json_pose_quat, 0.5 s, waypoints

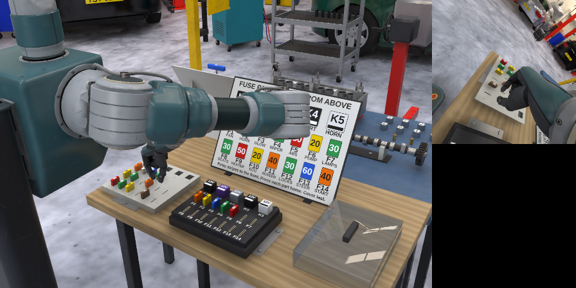R 386 111 948, 0 1 -100, 1 100 1, 5, tips 15 33 125, 15 61 126, 6 43 73, -10 40 66, -22 40 59. Base. Camera -364 -674 1610, 70 53 -47, 59 -81 -4
{"arm": {"position": [0.386, 0.111, 0.948], "rotation": [0.001, -0.006, -1.000, -0.007], "gripper": 0.005, "thumb": [0.015, 0.033, 0.125], "index": [0.015, 0.061, 0.126], "middle": [0.006, 0.043, 0.073], "ring": [-0.010, 0.040, 0.066], "little": [-0.022, 0.040, 0.059]}, "base": [0.000, 0.000, 0.000]}

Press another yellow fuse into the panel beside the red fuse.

{"arm": {"position": [0.372, 0.212, 0.921], "rotation": [0.000, -0.002, -1.000, -0.004], "thumb": [0.015, 0.033, 0.124], "middle": [0.006, 0.044, 0.075], "ring": [-0.010, 0.040, 0.065], "little": [-0.021, 0.040, 0.059]}}
